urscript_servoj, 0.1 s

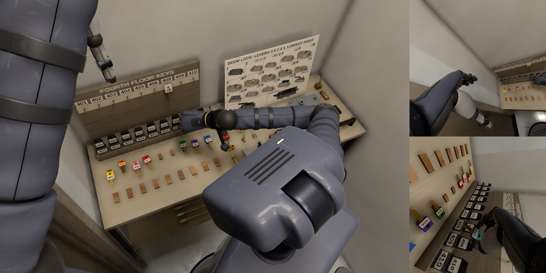R joints 25 61 -46 116 19 -38 -13, 558 -273 140, 67 -35 -66, 47 88 2, 13, tips 15 27 124, 15 66 125, 7 44 65, -10 41 58, -21 41 53. L joints 155 12 -91 59 112 -108 50, 413 48 762, 0 0 -100, -100 0 0, 96, tips 15 12 123, 21 -106 124, 4 -106 125, -13 -107 122, -28 -104 102. Torso joints 816. Base. Camera 53 176 1061, 37 -40 -84, -73 -69 1
servoj([0.4327, 1.0647, -0.8002, 2.0308, 0.3354, -0.6633, -0.2331]) # right
rq_move(221) # right
set_thumb([0.015, 0.027, 0.124]) # right
set_index([0.015, 0.066, 0.125]) # right
set_middle([0.007, 0.044, 0.065]) # right
set_ring([-0.010, 0.041, 0.058]) # right
set_little([-0.021, 0.041, 0.053]) # right
servoj([2.7065, 0.2124, -1.5880, 1.0252, 1.9488, -1.8863, 0.8703]) # left
rq_move(0) # left
set_thumb([0.015, 0.012, 0.123]) # left
set_index([0.021, -0.106, 0.124]) # left
set_middle([0.004, -0.106, 0.125]) # left
set_ring([-0.013, -0.107, 0.122]) # left
set_little([-0.028, -0.104, 0.102]) # left
set_torso([0.816])
set_base([0.000, 0.000, 0.0000])

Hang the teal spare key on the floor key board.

servoj([0.2585, 1.1250, -0.6608, 2.0753, 0.0198, -0.5540, -0.1338]) # right
rq_move(255) # right
set_thumb([0.016, 0.034, 0.123]) # right
set_index([0.016, 0.060, 0.124]) # right
set_middle([0.007, 0.044, 0.066]) # right
set_ring([-0.010, 0.042, 0.057]) # right
set_little([-0.021, 0.040, 0.053]) # right
set_base([0.000, 0.000, -0.0001])
